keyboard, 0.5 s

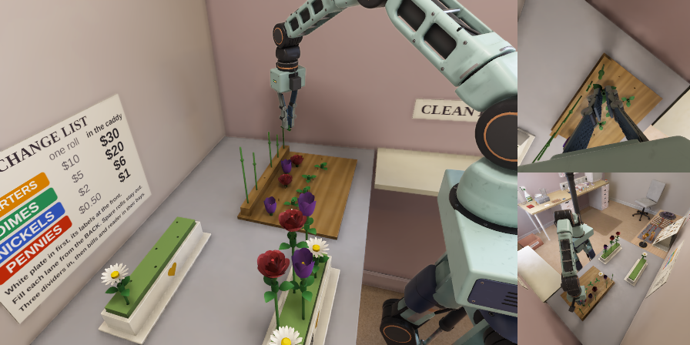R 63 444 990, -3 100 5, 87 0 50, 10. Base. Camera 615, -4 54 84, 100 8 0

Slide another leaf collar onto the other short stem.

> a49 r11 s13 e11 x10
